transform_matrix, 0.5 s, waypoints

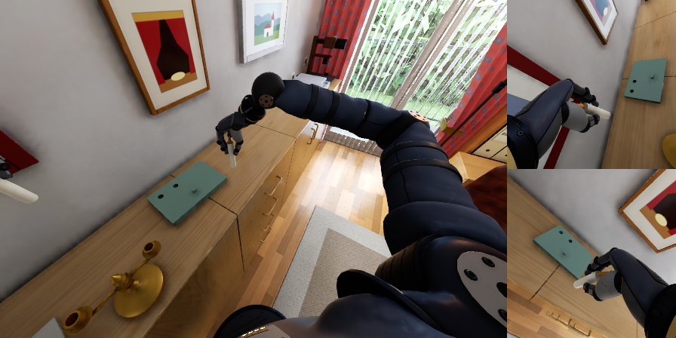R 552 -130 252, 0 1 -100, 76 64 1, 12, tips 15 32 124, 23 59 125, 6 60 125, -10 43 56, -22 42 51. L 494 309 371, 12 -3 -99, -96 25 -12, 12, tips 14 -32 124, 24 -59 125, 6 -59 126, -10 -43 56, -22 -42 51. Base. Camera 144 -32 592, 64 -28 -72, -39 -92 1
right matrix: -0.644 0.765 0.003 0.552 0.765 0.644 0.006 -0.130 0.002 0.006 -1.000 0.252; gripper: 0.012; thumb: 0.015 0.032 0.124; index: 0.023 0.059 0.125; middle: 0.006 0.060 0.125; ring: -0.010 0.043 0.056; little: -0.022 0.042 0.051
left matrix: -0.250 -0.961 0.117 0.494 -0.968 0.248 -0.029 0.309 -0.001 -0.120 -0.993 0.371; gripper: 0.012; thumb: 0.014 -0.032 0.124; index: 0.024 -0.059 0.125; middle: 0.006 -0.059 0.126; ring: -0.010 -0.043 0.056; little: -0.022 -0.042 0.051
base: 0.000 0.000 0.000

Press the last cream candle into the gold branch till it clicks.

right matrix: -0.644 0.765 0.001 0.555 0.765 0.644 -0.007 -0.115 -0.006 -0.003 -1.000 0.255; gripper: 0.000; thumb: 0.016 0.046 0.120; index: 0.022 0.051 0.122; middle: 0.006 0.054 0.123; little: -0.021 0.042 0.051
left matrix: -0.249 -0.962 0.115 0.496 -0.968 0.246 -0.040 0.326 0.011 -0.121 -0.993 0.367; gripper: 0.000; thumb: 0.015 -0.039 0.122; index: 0.023 -0.055 0.124; middle: 0.006 -0.055 0.124; ring: -0.011 -0.043 0.055
base: -0.053 -0.003 0.107
